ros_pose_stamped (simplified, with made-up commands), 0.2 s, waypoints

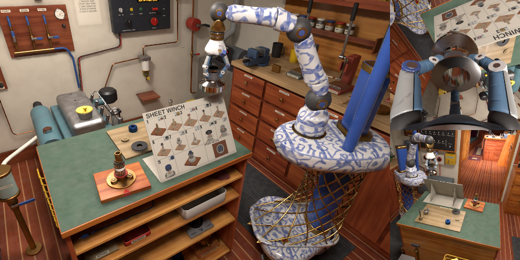R 558 -7 384, 2 0 -100, 96 -26 2, 52, tips 0 -33 146, 30 18 146, -29 17 146. Base. Camera 678 1124 793, -4 -85 -53, -100 2 3
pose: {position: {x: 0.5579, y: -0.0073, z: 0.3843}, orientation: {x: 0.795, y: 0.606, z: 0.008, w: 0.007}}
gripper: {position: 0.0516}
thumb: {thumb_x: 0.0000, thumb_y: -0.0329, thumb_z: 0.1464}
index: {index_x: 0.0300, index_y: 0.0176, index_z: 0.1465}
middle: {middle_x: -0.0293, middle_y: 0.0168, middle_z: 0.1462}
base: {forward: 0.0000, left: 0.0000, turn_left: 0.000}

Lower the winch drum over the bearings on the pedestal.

pose: {position: {x: 0.5579, y: -0.0058, z: 0.3859}, orientation: {x: 0.795, y: 0.606, z: 0.008, w: 0.007}}
gripper: {position: 0.0366}
thumb: {thumb_x: 0.0000, thumb_y: -0.0103, thumb_z: 0.1376}
index: {index_x: 0.0028, index_y: -0.0001, index_z: 0.1335}
middle: {middle_x: -0.0025, middle_y: 0.0011, middle_z: 0.1333}
base: {forward: 0.0045, left: 0.0195, turn_left: -0.013}
